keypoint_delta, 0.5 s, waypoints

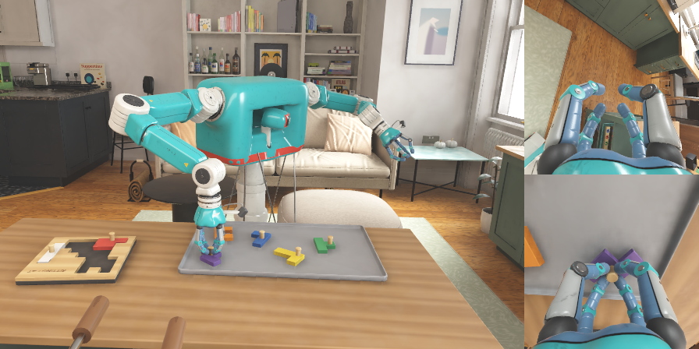R -132 500 1019, 0 100 -1, -66 -1 -75, 12, tips 0 -13 122, 14 0 121, 0 13 121, -12 0 121. L 573 355 1570, 64 65 -41, 61 -76 -23, 30, tips 0 22 123, 22 0 123, 0 -21 123, -21 0 123. Base. Camera 533, 0 27 96, 100 -2 0

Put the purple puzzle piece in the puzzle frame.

R500500500492500490508500509t500514491i480500487m500480487r520500487 L500500500i500500500m500500500r500500500 B500500500
